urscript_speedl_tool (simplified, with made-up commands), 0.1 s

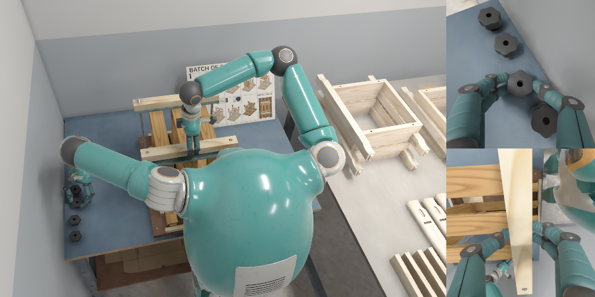R -44 997 853, 0 100 -2, 24 -2 -97, 30, tips 0 -24 145, 12 23 146, -12 23 147. L -488 1335 829, -16 83 -53, -96 0 29, 36, tips 0 27 145, 12 -26 146, -12 -26 146. Base. Camera 1360, 5 76 65, 100 -7 0

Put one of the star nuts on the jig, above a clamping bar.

right: speedl(in_tool([-0.001, -0.002, 0.042, 0.00, 0.00, 0.00]), a=5)
right: rq_move(224)
right: set_thumb([0.000, 0.000, 0.000])
right: set_index([0.000, 0.000, 0.000])
right: set_middle([0.000, 0.000, 0.000])
left: speedl(in_tool([0.067, 0.001, -0.095, 0.00, 0.00, 0.00]), a=5)
left: rq_move(212)
left: set_thumb([0.000, 0.000, 0.000])
left: set_index([0.000, 0.000, 0.000])
left: set_middle([0.000, 0.000, 0.000])
set_base([0.000, 0.000, 0.00])
